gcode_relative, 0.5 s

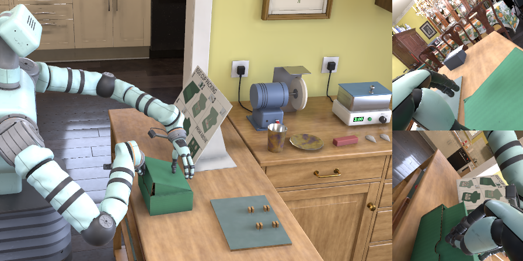R 415 -24 112, 23 16 -96, 37 90 23, 0, tips 11 41 102, 17 38 104, 5 40 104. L 548 -54 115, -7 -30 -95, -29 92 -27, 73, tips 16 4 104, 18 -81 105, 3 -82 105. Base. Camera 110 -1597 1106, 26 85 -46, 96 -27 5

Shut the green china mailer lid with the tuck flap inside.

T1 G91 G1 X29.5 Y0.5 Z31.3 A-0.1 B4.0 C0.2 S0.0
T1 M100 (thumb) -5.5 -27.0 13.2
T1 M100 (index) 3.8 18.5 10.1
T1 M100 (middle) -2.0 9.8 6.3
T2 G91 G1 X0.0 Y0.0 Z0.0 A0.0 B0.0 C0.0 S73.6
T2 M100 (thumb) -4.0 -1.8 1.3
